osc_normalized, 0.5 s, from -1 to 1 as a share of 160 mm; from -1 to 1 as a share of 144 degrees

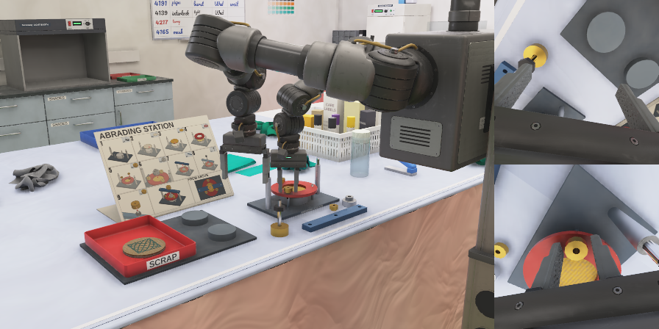R 562 14 77, 1 0 -100, 72 70 0, 37. L 519 233 172, 0 0 -100, 90 44 0, 110. Base. Camera -500 1137 596, 72 -64 -28, -67 -74 -2

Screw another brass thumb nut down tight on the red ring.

[0.000, 0.000, 0.000, 0.000, 0.000, 0.002, 0.74, 0.000, 0.000, 0.000, 0.000, 0.000, 0.000, -1.00, 0.000, 0.000, 0.000]
